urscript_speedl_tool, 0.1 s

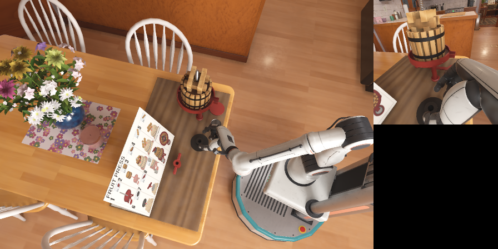R 82 1237 464, -63 75 17, 24 -2 97, 36, tips 21 26 177, 22 106 178, 9 62 106, -14 57 94, -30 55 85. Base. Camera 2086, 0 92 40, 100 0 0

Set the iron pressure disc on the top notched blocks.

speedl(in_tool([-0.035, -0.011, 0.064, 0.00, 0.00, 0.00]), a=5)
rq_move(187)
set_thumb([0.000, 0.000, 0.000])
set_index([0.000, 0.000, 0.000])
set_middle([0.000, 0.000, 0.000])
set_ring([0.000, 0.000, 0.000])
set_little([0.000, 0.000, 0.000])
set_base([0.000, 0.000, 0.00])
